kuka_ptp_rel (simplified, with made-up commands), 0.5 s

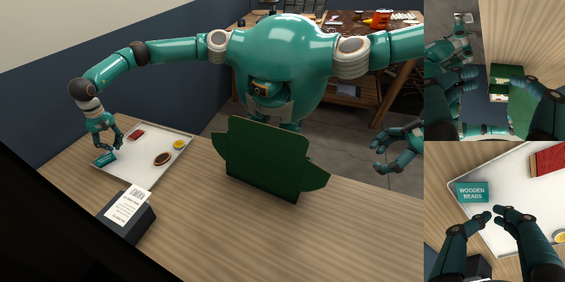R joints 90 83 -57 75 -88 90 34, 572 -460 75, 1 1 -100, -94 34 -1, 2, tips 0 -14 145, 12 5 147, -12 6 147. L joints 95 124 -74 121 -43 68 9, 363 347 143, -1 -50 -86, 100 -1 0, 49, tips 0 34 130, 12 -32 130, -12 -32 130. Torso joints 354. Base. Camera 871 164 576, -63 -39 -67, -46 88 -8

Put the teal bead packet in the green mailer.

R: PTP_REL {A1 0.46, A2 -2.13, A3 -0.40, A4 -5.93, A5 -0.92, A6 -0.16, A7 -3.35}
R: GRIP(52.6)
R: SET_thumb({thumb_x 0.0, thumb_y -29.3, thumb_z 0.1})
R: SET_index({index_x 0.0, index_y 33.4, index_z 0.1})
R: SET_middle({middle_x 0.0, middle_y 31.4, middle_z 0.1})
L: GRIP(48.7)
